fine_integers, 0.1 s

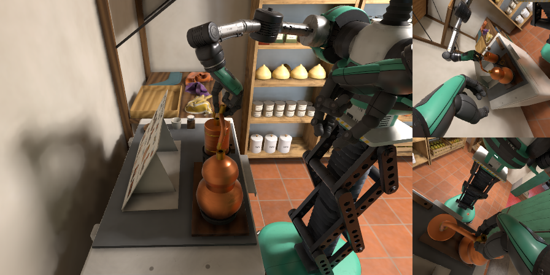R 498 6 1206, 24 -4 -97, -95 19 -24, 9, tips 16 33 124, 24 57 125, 6 58 125, -11 43 56, -22 42 51. L 415 370 1338, 42 3 -91, -9 100 -1, 22, tips 15 -28 124, 24 -65 125, 7 -65 125, -10 -40 66, -21 -39 60. Base. Camera 678 669 1564, -16 -82 -55, -98 20 0
49810,617,120550,-18849,22935,-2753,933,1586,3337,12399,2352,5700,12485,635,5840,12543,-1053,4270,5576,-2185,4186,5107,41505,37034,133786,-1259,27006,200,2155,1485,-2842,12417,2372,-6503,12538,669,-6491,12537,-979,-4023,6577,-2096,-3903,5960,0,0,0

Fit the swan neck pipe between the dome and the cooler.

49805,-843,120668,-18546,23229,-2709,0,1637,4974,11805,2211,5045,12257,556,4779,11992,-1076,4298,5535,-2123,4149,5137,42538,35784,133857,-895,27021,120,2138,1470,-2847,12417,2370,-6482,12536,671,-6494,12539,-982,-4019,6538,-2112,-3911,5912,-1,5,240
